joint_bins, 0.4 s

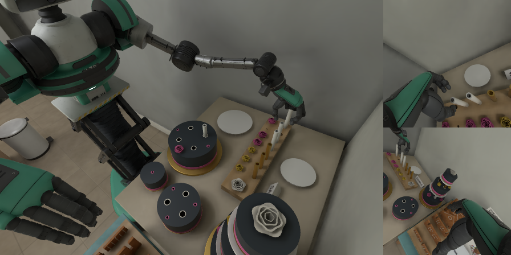R joints 62 63 -31 104 77 -84 6, 519 -294 375, 1 0 -100, 91 42 1, 96, tips 15 -12 123, 21 106 124, 4 106 125, -13 107 122, -28 104 102. L joints 60 21 -20 50 18 -66 18, 706 336 168, -1 0 -100, -96 -27 1, 39, tips 15 -20 124, 24 -73 126, 6 -74 125, -10 -40 66, -21 -39 59. Torso joints 282. Base. Camera 796 -237 678, -49 50 -71, 78 62 -11

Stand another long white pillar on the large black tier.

128 128 128 128 128 128 128 255 128 128 128 128 128 128 128 128 128 128 128 128 128 128 128 123 128 128 125 128 136 128 77 128 124 128 128 133 128 128 131 128 128 128 128 128 128 128 128 128 128 128
